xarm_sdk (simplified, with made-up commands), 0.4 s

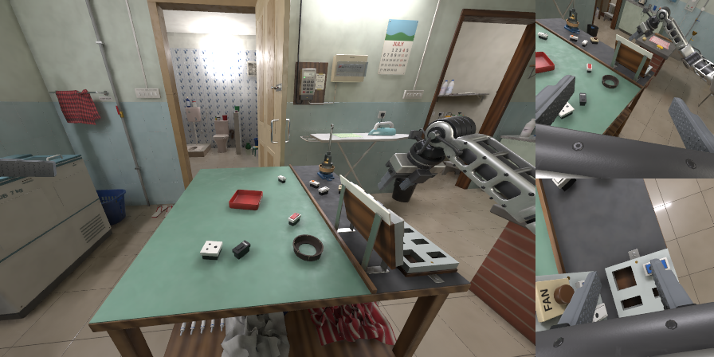R 553 -488 173, 51 -9 -85, -18 -98 0, 59. L 348 214 334, 35 -91 -22, -92 -37 10, 110. Base. Camera 131 -17 408, 91 -17 -39, -18 -98 0
right.set_servo_cartesian([553.3, -488.2, 172.9, -179.7, -31.4, -10.6])
right.set_gripper_position(453)
left.set_servo_cartesian([347.9, 214.4, 334.3, 155.8, -76.3, -44.3])
left.set_gripper_position(850)
base.move(0.0, 0.0, 0.0)

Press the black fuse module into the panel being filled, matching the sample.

right.set_servo_cartesian([549.9, -411.0, 250.7, -179.7, -28.2, -18.2])
left.set_servo_cartesian([347.9, 214.5, 334.3, 155.9, -76.3, -44.4])
base.move(-0.1, 0.0, 0.0)
